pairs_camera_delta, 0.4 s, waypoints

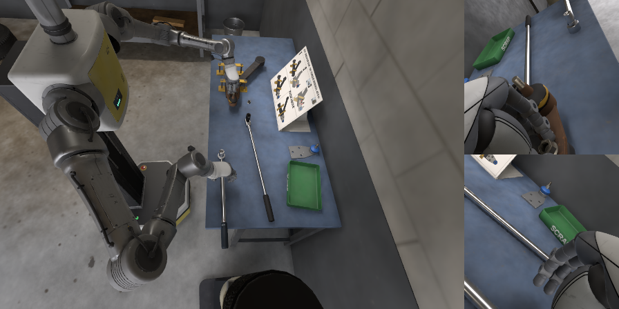R -48 98 956, -7 49 87, 97 -19 18, 43, tips 14 21 134, 25 81 135, 7 80 136, -11 81 131. L -16 -378 1285, -8 49 87, -42 -81 42, 10, tips 16 -37 133, 26 -64 135, 7 -62 134, -11 -43 68. Base. Camera 1025, 7 -50 -87

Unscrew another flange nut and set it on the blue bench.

R: position x=+0 y=+0 z=+0 grip=+1 thumb thumb_x=+0 thumb_y=-1 thumb_z=+0 middle middle_x=+0 middle_y=+0 middle_z=+0 ring ring_x=+0 ring_y=+0 ring_z=+0 | L: position x=-2 y=+1 z=-2 rotation rx=+3.2 ry=-24.1 rz=-43.4 grip=-10 thumb thumb_x=+1 thumb_y=-18 thumb_z=-6 index index_x=-2 index_y=+13 index_z=-4 middle middle_x=-1 middle_y=+8 middle_z=-3 ring ring_x=+0 ring_y=-1 ring_z=-5 | base forward=+0 left=+0 turn_left=+0.0
